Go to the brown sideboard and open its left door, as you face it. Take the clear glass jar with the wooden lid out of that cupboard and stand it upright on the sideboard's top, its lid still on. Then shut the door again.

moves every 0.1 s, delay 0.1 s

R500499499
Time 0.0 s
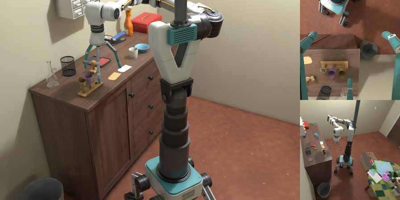C533 R443686596500600500414500449175t500404700i583548700m417548700e495614672

B499499503
B498496510
B496492519
B495488529
B493485539
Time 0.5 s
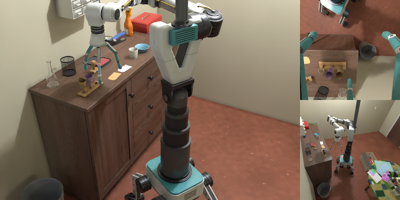C533 R444687593500600500416500446175t500404700i583548700m417548700e494614671

B491482548
B490479556
B489476563
B488473568
B487471573
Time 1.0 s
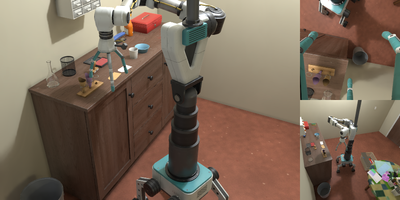C533 R456686576500600500429500430175t500404700i583548700m417548700e490614664

B487470577
B487469580
B486469581
B486469580
B487469579
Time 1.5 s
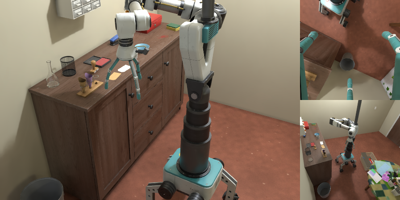C533 R479686558500600500452500412175t500404700i583548700m417548700e486614651

B487470577
B487472573
B488474567
B489476561
B490479555
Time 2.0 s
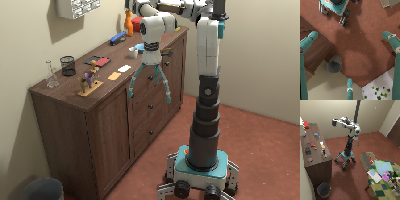C533 R505686548500600500478500402175t500404700i583548700m417548700e485614638

B492482547
B494485538
B495489529
R501500499 B496493519
B498497509
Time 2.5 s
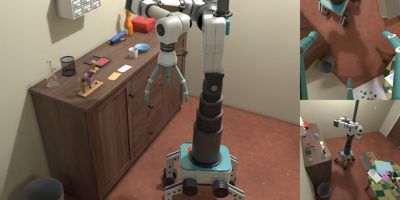C533 R519686546500600500493500400175t500404700i583548700m417548700e487614631

B498499505
B495499511
B491499521
B487498530
B483497539
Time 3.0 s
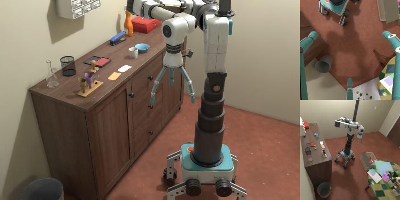C533 R526686543500600500498500400175t500404700i583548700m417548700e488614628

B479496549
B476496557
B474495563
B471495569
B469494574
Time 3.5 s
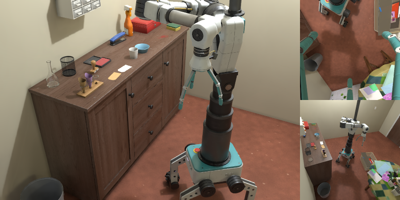C533 R553687534500600500519500402175t500404700i583548700m417548700e498614612

B467494577
B467493579
B466493581
B466493581
B467494579
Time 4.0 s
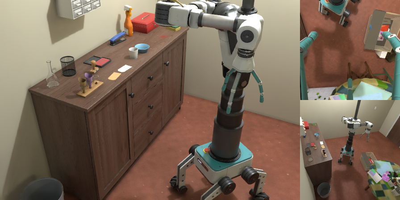C533 R595687533500600500547500412175t500404700i583548700m417548700e520614591

B468494576
B470494572
B472495566
B475496560
B477496553
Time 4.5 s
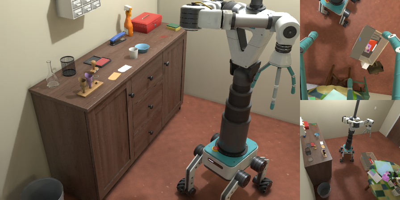C533 R632686543500600500569500428175t500404700i583548700m417548700e545614578

B481496545
B485497537
B489499527
B492500517
B497500508
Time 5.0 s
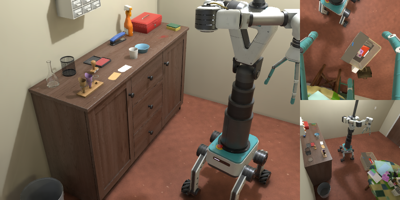C533 R650686552500600500579500438175t500404700i583548700m417548700e560614574

hold
hold
hold
hold
hold
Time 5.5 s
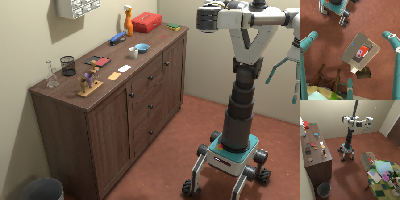C533 R651686553500600500579500439175t500404700i583548700m417548700e562614574

hold
R497501501500501500500t500505500i496498500m504498500
R493503502500503501500t500510500i491495500m509495500
R485507502500507502500t500512500i490494500m510494500
R478511503499510502500t500511500i491494500m509494500
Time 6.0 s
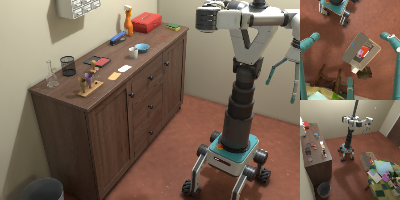C533 R649687553499600500578500437164t500412700i576544700m424544700e561615574

R470516503499513503500t500511500i490495500m509495500
R462520504499515504500t500511500i490495500m510495500
R455523504500518505500t500511500i490495500m510495500
R451525505500521505500t500511500i491494500m509494500
R448526506499522505500t500511500i491494500m509494500
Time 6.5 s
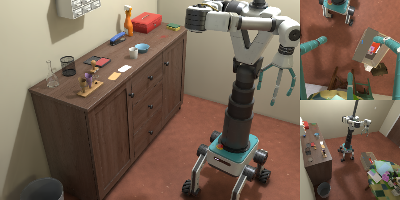C533 R633696554494600500562503421129t500430700i561536700m439536700e550616577

R447527505499522505500t500511500i490494500m510494500
R447527505499522506500t500511500i490494500m510495500
R448527505499522506500t500511500i490494500m510495500
R449527505499522506500t500511500i490494500m510494500
R448527504499522506500t500512500i490494500m510494500
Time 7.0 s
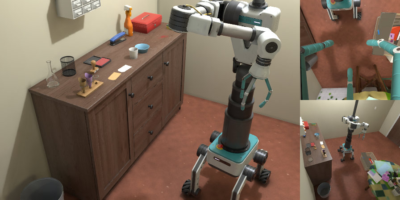C533 R609708556486599502531506405093t500448700i546526700m454527700e535618584

R448527504500522506500t500512500i490494500m510494500
R448527504499522506500t500512500i489494500m510494500e472509520
R448528504499522506500t500511500i489494500m511494500e473507521
R448528504499522506500t500506500i495498500m505497500
R448527504499522505500t500504500i496498500m505497500
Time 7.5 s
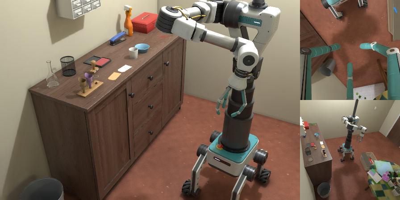C533 R584720559480598506497506400056t500466700i530517700m469518700e522622593

R448527504499522505500t500504499i495497499m505497499
R448527505499521506500t500509498i489493497m511494497
R449527508500520506500t500499500i500499500m501500500
R451525515500517506500t500497501i503502501
R452523522501513505500t500495501e478509527
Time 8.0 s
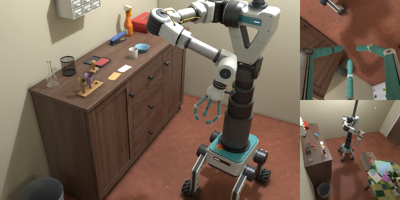C533 R561733562475596513464504407043t500471699i524513699m476514699e512628603

R455522532502508505500e477507530
R457520540503504504500m499500500e477505534
R459518549504500504500e476505539
R461517557505497504500e476505543
R463516563506494504500e475516551
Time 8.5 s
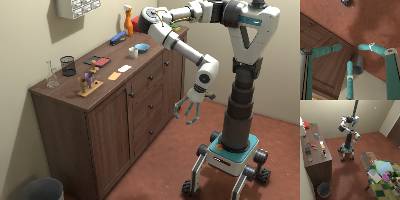C533 R540742578471594519456505410050t500469700i527516700m473516700e502631617

R463516564507493503500e474529563
R464515565507493503500e476537572
R463516566507493503500e481535577
R464515565506493504500e488532578
R463515565506493504500e494525579
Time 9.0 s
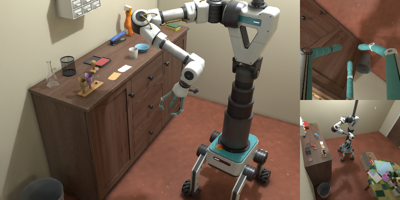C533 R522750608465590525465512407050t500469700i527516700m473516700e491643644

R464515565506492504500e500522581
R464516565507492504500e506520582
R464516566507492504500e512516583
R463515566507493503500e518510581
R462515566506493504500e520500575
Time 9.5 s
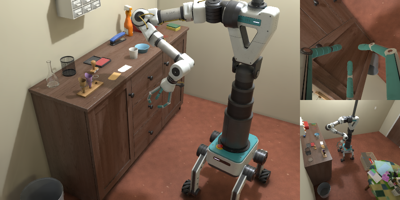C533 R506757637457586529475520405050t500469700i527516700m473516700e492653680

R463515565506493504500e522494568
R466514561506493503500e522491557
R469512556506493503500e519487546
R474510547505494503500e516488535
R479508538503495502500
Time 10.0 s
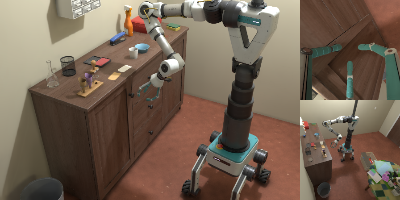C533 R489763664451581532484528405050t500469700i527516700m473516700e500651708

R485506527502497502500
R490503518
R495501509501499501500
R499500504
R501499501
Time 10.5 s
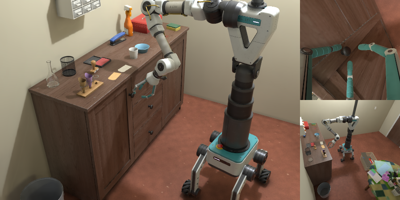C533 R483766674448579532487530406050t500469700i527516700m473516700e504647716

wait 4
R502498500
hold
R502498500
hold
hold
R499499500
R497501501
R492504502
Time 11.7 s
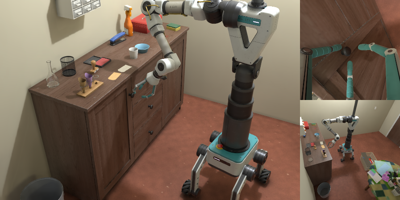C533 R483766674448579533487531406050t500469700i527516700m473516700e504647716

R488506503
R485508504
R485509504
R486510506
R488510506
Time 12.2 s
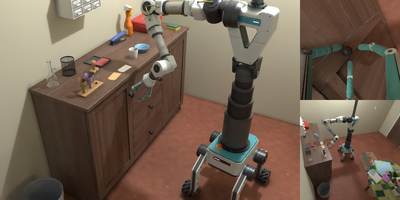C533 R477769676448579533487531406050t500469700i527516700m473516700e504648716

R490510506
R492508505
R494506503
R496503502
R499501501
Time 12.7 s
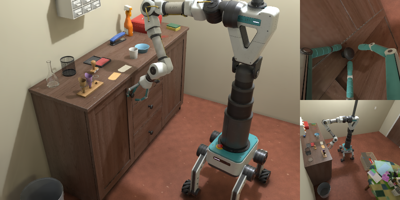C533 R473774678448579533487531406050t500469700i527516700m473516700e504648715

hold
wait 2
Rt500505500i495497500m505497500
hold
Rt500505500
Rt500505500i495497500m504497500
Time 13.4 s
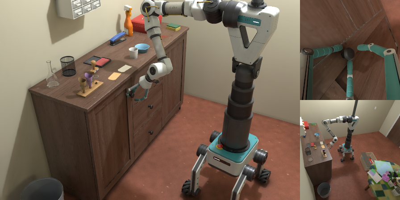C533 R472774678448579533487531406042t500472700i523514700m476514700e504649715

Rt500505500m504497500
Rt500505500i495497500m505498500
Rt500501500i495497500m505498500
Rt500499500m505498500
Ri499499500m505497500
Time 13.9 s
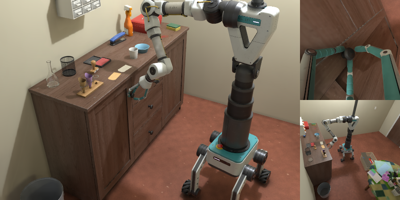C533 R472774678448579533487531406029t500478700i517510700m482510700e504649715

Rt500512497i488493496m511494496
Rt500522493i475486489m524487489
Rt500525491i470483486m529484486
R502498499t500524491i469481485m529487487
R503498497500501500500t500525490i467480483m531487485
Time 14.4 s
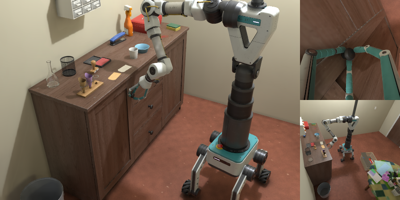C533 R472774679448579533487531406021t500481698i515509699m487505698e504648715

R507498495500502501500i467480484
R512498491500504501500i468480485m531488486
R519498485500506501500
R526498478501508501500
R534498470501510501500t500526490m531490486
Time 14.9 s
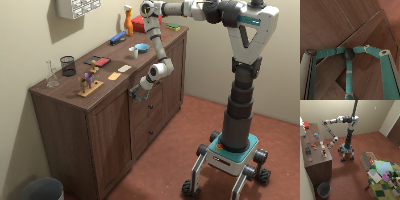C533 R476774676450579535483530406020t500481698i514508698m487504698e503650713

R539498463501512501500
R541498457500514501500e486526455
R541498452500515501500
R539498449501516501500m531492487
R538498446501517501500
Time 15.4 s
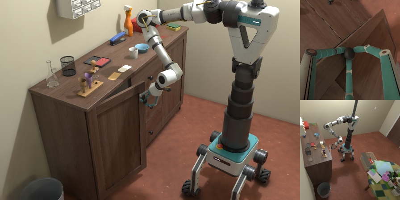C533 R493774660458580543465530411019t500482698i516508698m488503698e498659698

R535498445502517501500m530494487
R532498443501517501500e498524438
R528498441502517501500
R525498439501517502500t500524491m531496487
R522499438502517501500
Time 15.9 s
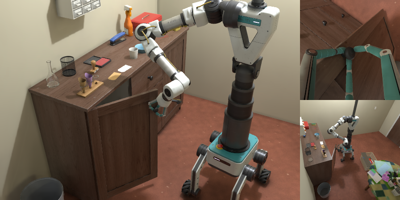C533 R508774636471580553444530423018t500483698i517508698m490503698e496670673

R519499438502517501500
R515499437502517501500m530498488e511508438
R511499437502517501500e512500436
R507499436502517501500t500521492e515499438
R504499436502517501500e519503442
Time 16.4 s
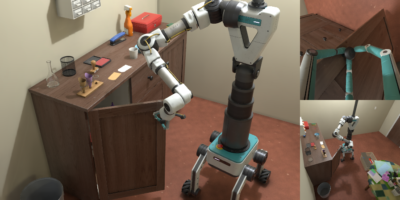C533 R517774609486580559426531440018t500484697i517509698m490503698e499676647

R500499435501517501500i466479484m531499487
R496499436501517501500
R493499439502516501500
R491499443502515501500t501519493i466479485m531500487
R491499451502512501500
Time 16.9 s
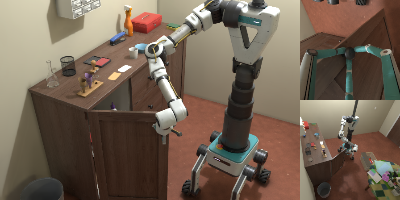C533 R517774581501580560413531461018t500485697i517509698m489503698e509678624

R492499459501510501500t501519493m532501487
R494499470501508500500
R496499479501505500500t501518494m532502487
R498499488502503500500
hold
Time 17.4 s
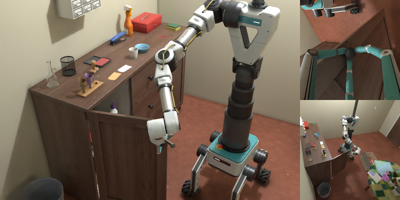C533 R514774565510580559408530474018t500486697i516511698m489505698e521678606

hold
hold
hold
Rt500491500i509505500m492505500
Rt500492499i508505500m494504498
Ri508505500m494504498
